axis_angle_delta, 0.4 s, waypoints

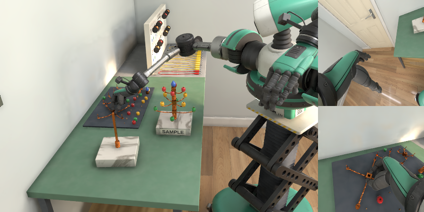R 572 -520 850, 45 4 -89, 10 -100 0, 6, tips 15 32 123, 15 62 124, 7 43 66, -10 40 59, -21 40 53. L 401 269 1187, 0 0 -100, -100 0 0, 96, tips 15 12 123, 21 -106 124, 4 -106 125, -13 -107 122, -28 -104 102. Base. Camera 996 698 1537, -43 -77 -47, -86 51 -6

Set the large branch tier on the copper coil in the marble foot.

right position: 0.0 0.0 0.5; rotation: -0.05 1.00 0.02 0.6; gripper: 0.0; thumb: 0.1 0.4 -0.1; index: 0.0 -0.4 -0.1; middle: 0.0 0.1 -0.2; ring: 0.0 0.2 -0.2; little: 0.0 0.1 -0.1
left position: 0.0 0.0 0.0
base: 0.0 0.0 0.0
